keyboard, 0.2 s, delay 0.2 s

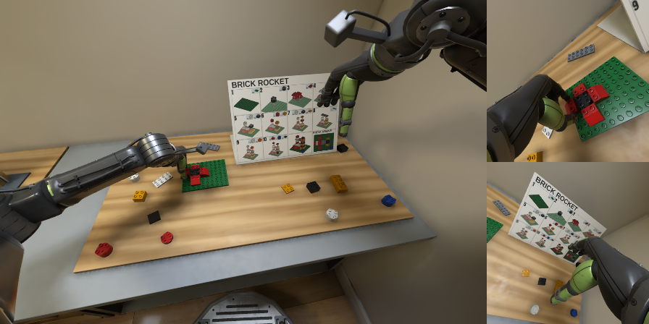R 195 213 350, 0 100 0, -3 0 100, 96, tips 15 -12 123, 21 106 124, 4 106 125, -13 107 122, -28 104 102. L -205 477 416, 0 100 0, 18 0 -98, 15, tips 15 -26 124, 15 -65 125, 7 -45 63, -10 -43 56, -22 -42 51. Base. Head -2 46. Camera 524, 0 72 69, 100 0 0

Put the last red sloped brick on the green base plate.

L> f1 x15
